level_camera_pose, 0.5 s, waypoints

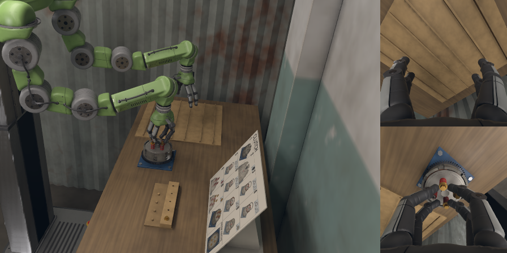R -60 872 1342, -5 100 8, -84 0 -55, 16, tips 18 -16 147, 18 16 147, -18 16 146, -18 -15 147. L 35 853 1700, 0 100 0, -64 0 77, 126, tips 18 76 146, 18 -76 146, -18 -71 147, -18 72 147. Base. Camera 975, 4 51 86, 100 -8 0
R485718585495600508416500445016t500500500i500500500m500500500r500500500 L509713675500600500436500577126t500500500i500500500m500500500r500500500 B500500500

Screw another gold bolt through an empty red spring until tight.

R485718585494600508419500441005t500506500i500495500m500495500r500505500 Li500499499
